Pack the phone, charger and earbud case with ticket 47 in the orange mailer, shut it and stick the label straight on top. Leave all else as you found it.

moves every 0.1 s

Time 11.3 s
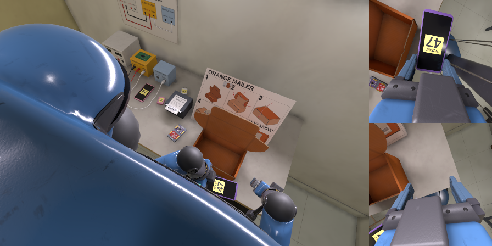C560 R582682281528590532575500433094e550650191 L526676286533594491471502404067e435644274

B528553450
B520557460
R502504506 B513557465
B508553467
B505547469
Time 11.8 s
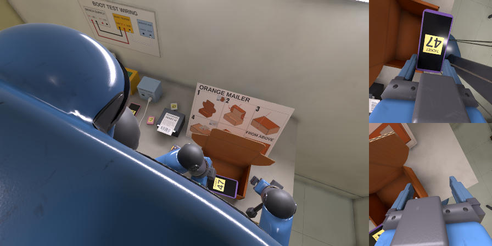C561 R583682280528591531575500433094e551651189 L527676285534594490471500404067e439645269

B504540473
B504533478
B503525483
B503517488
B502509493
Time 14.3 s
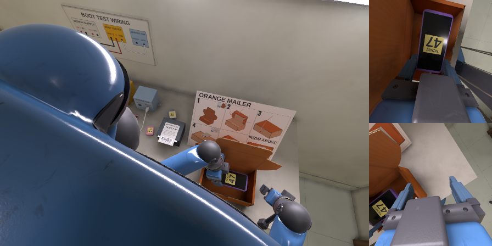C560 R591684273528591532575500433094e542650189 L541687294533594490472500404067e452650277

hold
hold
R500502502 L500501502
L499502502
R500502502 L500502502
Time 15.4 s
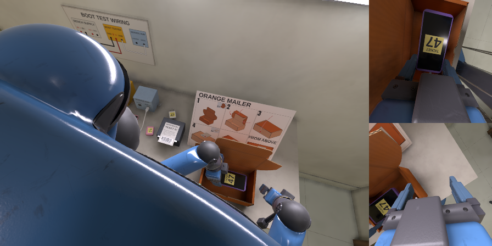C560 R591684274528591532575500433094e543650189 L541691295533594490472500404067e451650276

L501539501
L501542501
L501539501
L501530501
L501520501500500500514
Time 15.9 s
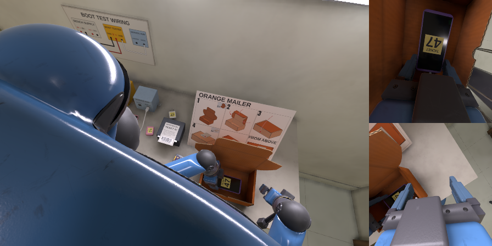C560 R591684274528591531575500433094e543650189 L541711295533594490472500404067e451650276

L501510501
hold
L500502501
hold
hold
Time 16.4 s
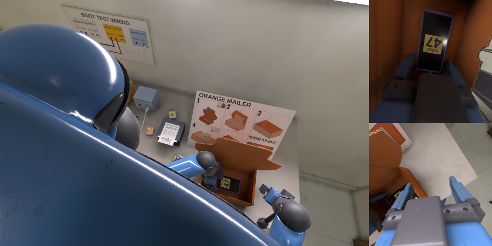C560 R591684274528591532575500433094e543650189 L541713295533594490472500404081e451650276

hold
hold
L501493501
L501482501
L502467501
L504455499501501499485
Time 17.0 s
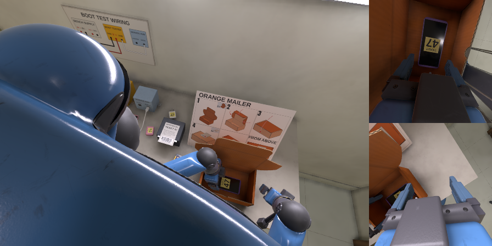C560 R591684274528591532575500433094e543650189 L541704294533594490472500404081e450650276

L512451494502504495500
L520451489502507491500
L526452486502508488500
L528453485501508487500
L530453484500508487500
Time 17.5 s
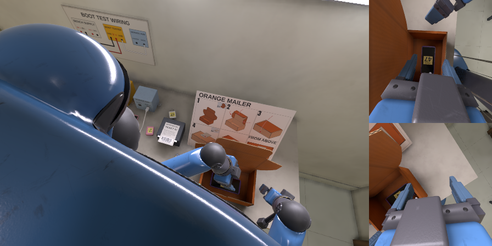C560 R591684274528591532575500433094e543650189 L553673287550586489461511409066e454651280

L531453484499507486500
L532453487498505486500
L533453491498503487500
L533454500497500488500
L532455510496497489500
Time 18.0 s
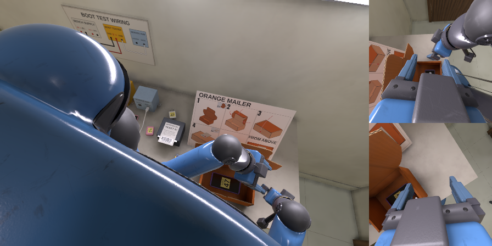C560 R591684274528591532575500433094e543650189 L571646283569571483460518410066e469653284

L528461526497492491500
L522468540497486493500
L512478550497482496500
L504485556497481498500
L496491558497480499500
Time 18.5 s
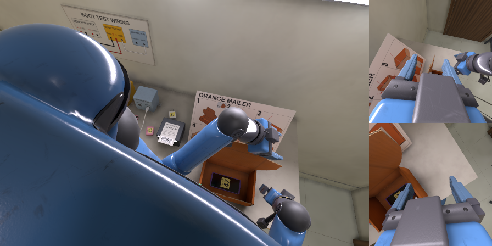C560 R591684274528591532575500433094e542650189 L577631307578563501489514402066e484653289

L490496559498479500500
L485498559498478500500
L481500557498478500500
L476502555498478501500
L472503553498478501500
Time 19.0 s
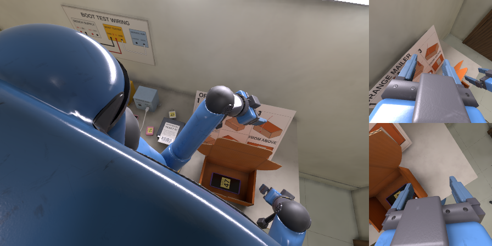C560 R591684274528591532575500433094e542650189 L566629338571564529530509405066e485653293

L469504552498478501500
L467505550497478500500
L464506548497478500500
L462508546497478501500
L459509544497477501500
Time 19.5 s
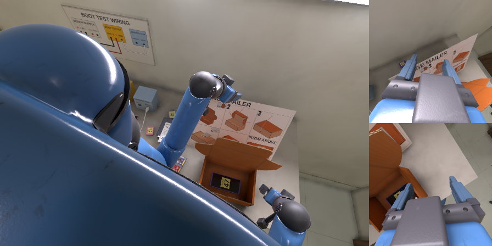C560 R591684274528591532575500433094e543650189 L546631364555566551566504425066e483652296

L458511542496477500500
L457514539495478500500
L455517537495478500500
L455521534494478500500
L456526531493478500500
